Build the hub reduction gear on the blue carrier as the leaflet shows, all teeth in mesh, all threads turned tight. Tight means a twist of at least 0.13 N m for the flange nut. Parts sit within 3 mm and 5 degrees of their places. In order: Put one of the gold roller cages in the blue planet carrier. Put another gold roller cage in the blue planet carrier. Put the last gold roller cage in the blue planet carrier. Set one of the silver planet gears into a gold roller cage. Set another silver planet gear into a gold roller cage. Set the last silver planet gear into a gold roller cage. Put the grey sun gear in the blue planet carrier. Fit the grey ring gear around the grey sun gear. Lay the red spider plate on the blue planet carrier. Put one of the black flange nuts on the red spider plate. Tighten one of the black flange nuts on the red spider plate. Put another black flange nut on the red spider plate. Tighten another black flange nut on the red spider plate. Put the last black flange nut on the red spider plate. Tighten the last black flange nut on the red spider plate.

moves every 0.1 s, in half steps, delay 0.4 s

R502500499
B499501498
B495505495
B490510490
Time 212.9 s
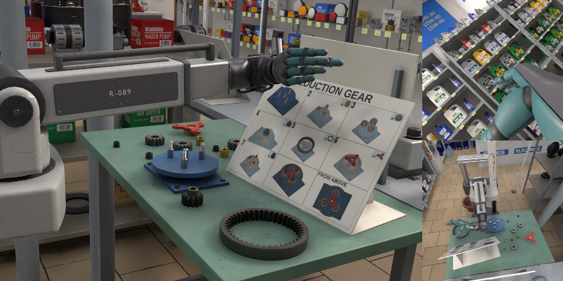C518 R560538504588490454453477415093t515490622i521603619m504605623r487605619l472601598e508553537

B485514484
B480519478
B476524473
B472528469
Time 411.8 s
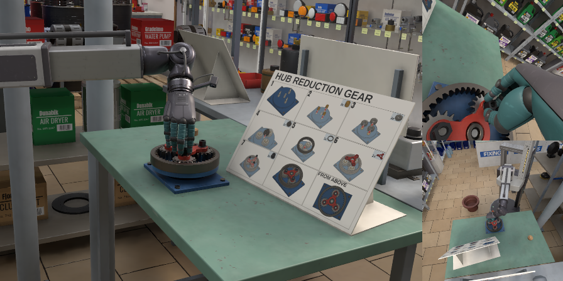C518 R489601545500600499507499400010t512536621i523559622m502562623r487556619l473557607e458552567

Rt501496501i498506500l499508500
Ri498500500m501499500r500503500
Rl500503500
Ri500497500
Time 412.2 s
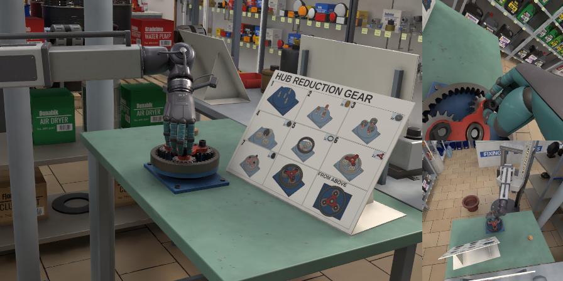C518 R488601545500600499506499400019t514532620i523565622m502566622r487562619l473561608e458552567

Ri500497500
hold
R501498498t500495500i500504500m500506500r500506500l501503500
R501494496t500491500i500509500m500509500r500509500l500509499
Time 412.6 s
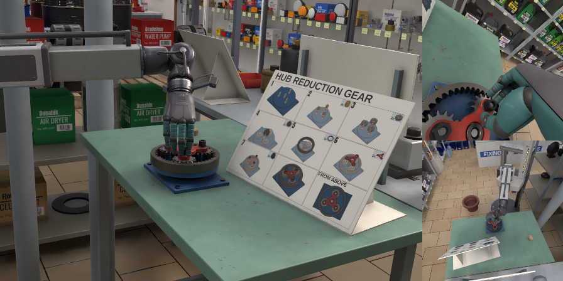C518 R488601545500600499506499400026t515527621i521570623m504567623r487568619l472569608e458552567

R500486494t500488500i500512500m500512500r500511500l500511499
R499480496t500488500i500511500m500511500r500511500l499512498
R499466498501496502500t500488500i500511500m500511500r500511500l499511498
R500444500497488505500t500489500m500510500r500511500l500510497
R498428499496480507500i500506500
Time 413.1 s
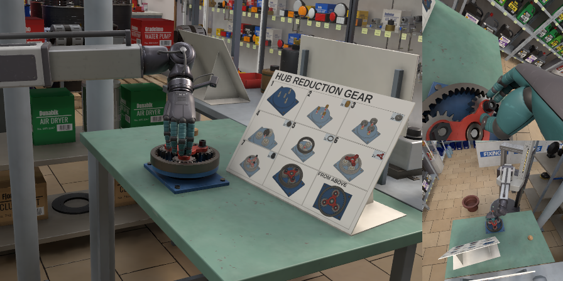C518 R488601545500600499506499400033t515523622i521572623m504572623r487573620l473573608e458551567

R494422500495472512500i500504500l500503499
R488426501493468512500
R482430503493468512500
R470440505494468514500
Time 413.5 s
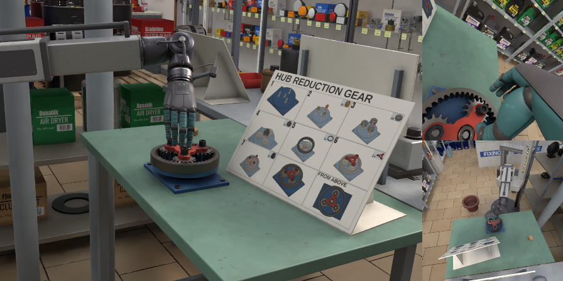C518 R488592545499600499511499401062t515509622i521586623m504586623r487587620l472588605e458544567

R458450506494468514500
R447466509493468512500
R437486514493468512500
R433498513494468514500
